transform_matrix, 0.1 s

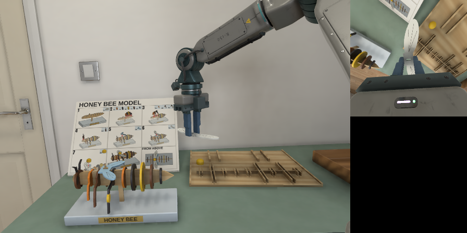R 546 206 177, 0 0 -100, 62 -79 0, 25. Base. Camera -132 263 355, 98 0 -18, -1 -100 -4
matrix: 0.786 0.618 0.000 0.546 0.618 -0.786 -0.001 0.206 -0.001 0.001 -1.000 0.177; gripper: 0.025
base: 0.000 0.000 0.000

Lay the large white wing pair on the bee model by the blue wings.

matrix: 0.864 0.503 0.000 0.517 0.503 -0.864 -0.001 0.256 -0.001 0.001 -1.000 0.177; gripper: 0.016
